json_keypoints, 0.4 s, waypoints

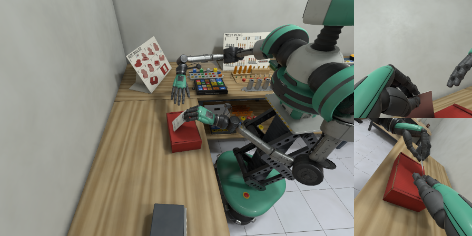R 526 -224 108, 2 14 -99, 18 97 14, 29, tips 56 104 74, 27 143 97, 4 153 102, -18 145 97, -39 121 88. L 519 -30 150, 77 -40 -50, -55 -2 -84, 0, tips 16 -41 124, 21 -52 125, 4 -52 125, -12 -53 121, -28 -50 109. Base. Camera 611 577 713, -5 -72 -69, -100 7 -1
{"right": {"points": [522.9, -240.5, 227.0, 521.2, -247.6, 104.7, 530.1, -199.4, 111.8], "thumb": [55.7, 103.6, 74.4], "index": [27.1, 142.9, 97.2], "middle": [4.3, 153.3, 101.6], "ring": [-18.0, 144.9, 96.8], "little": [-39.2, 120.5, 88.3]}, "left": {"points": [426.4, 17.4, 209.6, 513.4, -30.6, 141.6, 524.4, -30.1, 158.3], "thumb": [15.7, -40.6, 123.8], "index": [21.3, -51.7, 125.0], "middle": [4.4, -52.0, 125.0], "ring": [-11.9, -52.8, 120.9], "little": [-27.6, -49.7, 108.8]}, "base": [0.0, 0.0, 0.000]}

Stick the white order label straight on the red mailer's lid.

{"right": {"points": [529.7, -208.7, 211.0, 528.9, -215.4, 88.6, 537.7, -167.2, 95.9], "thumb": [56.6, 103.3, 74.4], "index": [26.4, 143.0, 97.4], "middle": [4.8, 153.4, 102.0], "ring": [-18.4, 145.3, 96.5], "little": [-39.6, 122.9, 84.9]}, "left": {"points": [409.7, 15.1, 180.1, 495.3, -32.6, 110.0, 506.6, -32.2, 126.5], "thumb": [16.8, -48.1, 121.2], "index": [20.6, -45.6, 122.5], "middle": [4.7, -47.5, 122.8], "ring": [-12.0, -52.9, 121.0], "little": [-27.5, -49.6, 108.8]}, "base": [-0.2, 0.0, 0.000]}
